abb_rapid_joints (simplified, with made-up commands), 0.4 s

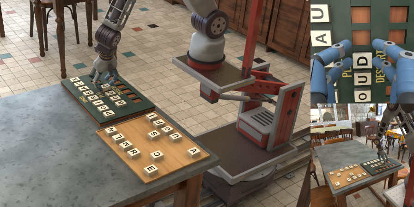R joints 4 34 118 -33 34 -155, 756 -106 52, -5 -30 -95, -100 0 6, 34, tips 18 -25 146, 18 25 147, -18 26 147, -18 -26 147. Torso joints 388. Base. Camera 1491 1342 936, -49 -70 -52, -83 55 4
MoveAbsJ [3.6,34.2,118.4,-33.0,34.1,-155.4], v10, fine, tool0;
g_MoveTo 34.1;
Set_thumb [18.4,-25.3,146.4];
Set_index [18.4,24.8,146.7];
Set_middle [-18.4,25.5,146.6];
Set_ring [-18.4,-25.6,146.6];
Set_torso [388.5];
Set_base [0.0,0.0,0.0];

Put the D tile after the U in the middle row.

MoveAbsJ [1.6,35.3,120.1,-42.8,32.6,-143.0], v100, fine, tool0;
g_MoveTo 34.0;
Set_thumb [18.4,-24.8,147.3];
Set_index [18.4,25.7,147.2];
Set_middle [-18.4,21.6,145.6];
Set_ring [-18.4,-21.9,145.8];
Set_base [-0.1,0.0,0.0];
